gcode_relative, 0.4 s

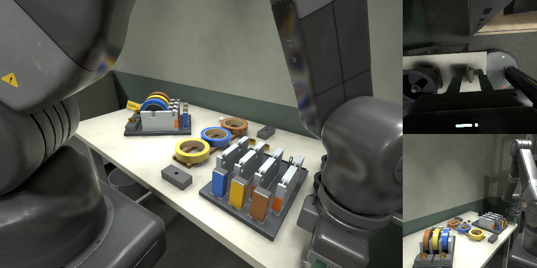R 255 -356 14, -1 0 -100, -100 8 1, 38. Base. Camera 21 -290 331, 75 47 -46, 54 -84 1

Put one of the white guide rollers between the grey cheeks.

G91 G1 X0.3 Y-0.8 Z-1.3 A0.0 B0.0 C0.0 S0.2
